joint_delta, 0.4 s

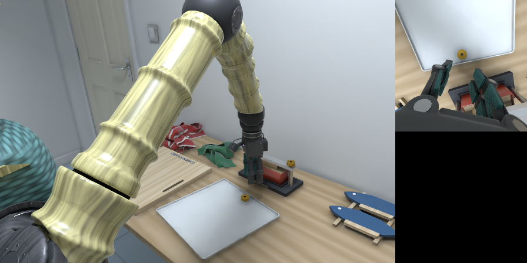R joints 129 -3 17 90 -18 -42 68, 810 -45 103, 0 -1 -100, 67 74 0, 49. Torso joints 561. Base. Camera -14 -638 730, 64 66 -41, 69 -72 -9

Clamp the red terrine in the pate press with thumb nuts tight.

R482505519524455529427500 B500500500
